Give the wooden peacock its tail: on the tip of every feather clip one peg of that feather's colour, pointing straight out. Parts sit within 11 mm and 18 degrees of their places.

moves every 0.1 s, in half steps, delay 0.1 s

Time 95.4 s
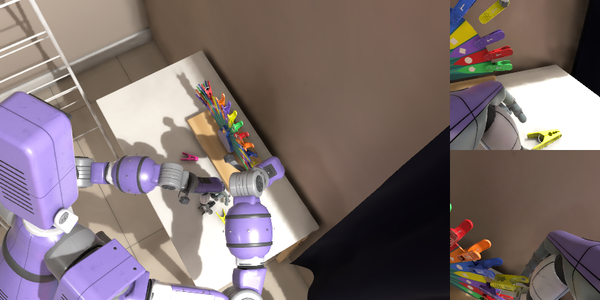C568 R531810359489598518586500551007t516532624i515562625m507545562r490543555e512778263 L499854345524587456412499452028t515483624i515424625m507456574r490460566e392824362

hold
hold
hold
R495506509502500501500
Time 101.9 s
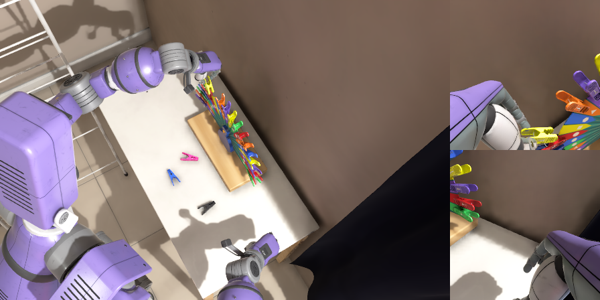C568 R529839313487596523586500551028t515517624i515577626m507544574r490540566e499759223 L490795429496600508414500449005t516468624i516441625m506455562r490456555e403777404

L501502498491500495500
L500502500497500497500
L499500502
hold
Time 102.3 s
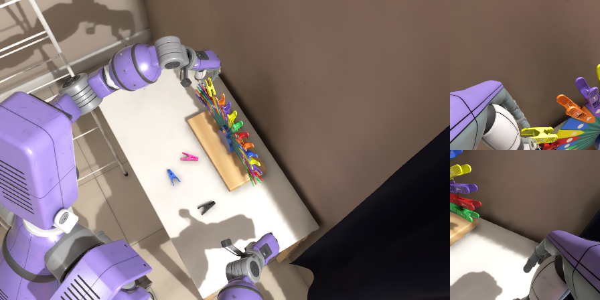C568 R529839313487596523586500551028t515517624i515577626m507544574r490540566e499759223 L490796428501600499414500449005t516468624i516441625m506455562r490456555e402778404

hold
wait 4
L502508494
L506518487502500501500
L508522483
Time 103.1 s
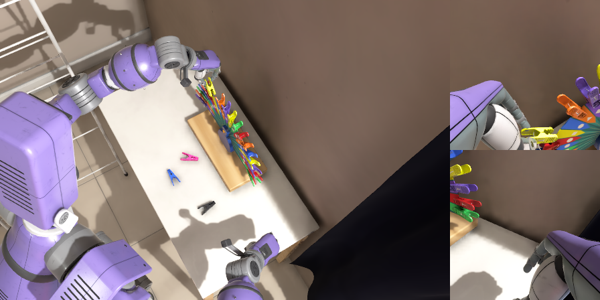C568 R529839313487596523586500551028t515517624i515577626m507544574r490540566e499759223 L490796428501600499414500449005t516468624i516441625m506455562r490456555e402778404

L508520486
L506512492
hold
hold
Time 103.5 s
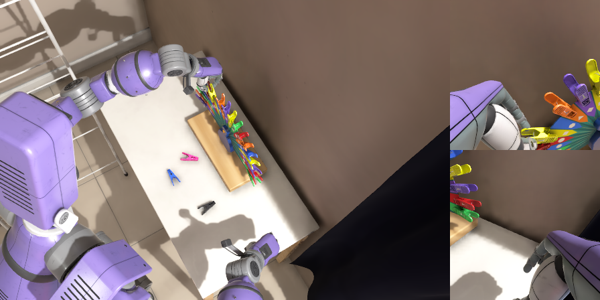C568 R529839313487596523586500551028t515517624i515577626m507544574r490540566e499759223 L492800425500600500414500449005t516468624i516441625m506455562r490456555e402781403

hold
Lt501493498i501507498
Lt500499500i500501500
Lt500501500i500499500
Li500501499
